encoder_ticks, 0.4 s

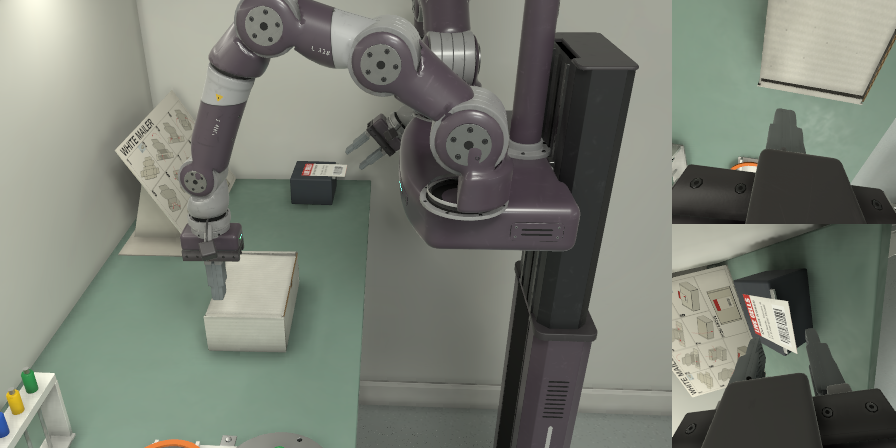R joints 86 43 53 76 -91 -49 100, 253 -527 964, 76 -2 -65, -65 2 -76, 45. L joints -6 49 12 97 -1 21 -82, 464 143 996, 0 1 -100, -100 -2 0, 0. Torso joints 887. Base. Camera 178 1079 1650, 7 -87 -48, -100 -7 -2
3028,2540,2656,2909,1014,1486,3186,45,1975,2609,2186,3156,2038,2291,1117,0,887,0,0,2048

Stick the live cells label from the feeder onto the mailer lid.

2994,2569,2660,2883,1053,1491,3177,45,1975,2610,2186,3155,2038,2292,1117,0,887,0,0,2048
